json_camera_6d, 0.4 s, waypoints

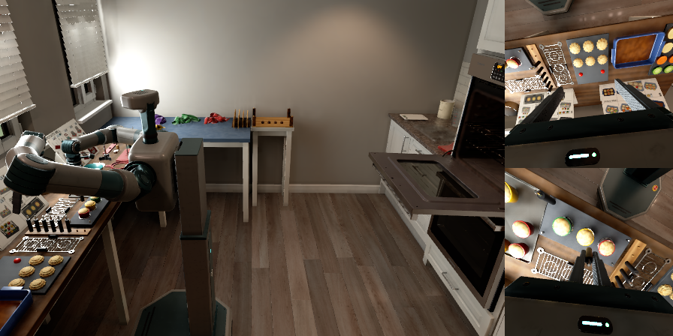R -905 130 1901, -1 91 41, 30 39 -87, 17. L -866 127 1385, -33 85 40, 1 43 -90, 126. Base. Camera 1057, 1 -91 -42
{"right": {"position": [-0.905, 0.130, 1.901], "rotation": [0.954, -0.117, 0.274, 0.298, 0.394, -0.869], "gripper": 0.017}, "left": {"position": [-0.866, 0.127, 1.385], "rotation": [0.942, 0.300, 0.148, 0.006, 0.426, -0.905], "gripper": 0.126}, "base": [0.000, 0.000, 0.000]}

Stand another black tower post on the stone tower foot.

{"right": {"position": [-0.925, 0.096, 2.013], "rotation": [0.955, -0.119, 0.271, 0.296, 0.402, -0.867], "gripper": 0.000}, "left": {"position": [-0.866, 0.127, 1.385], "rotation": [0.942, 0.300, 0.148, 0.007, 0.424, -0.906], "gripper": 0.126}, "base": [0.000, 0.000, 0.000]}
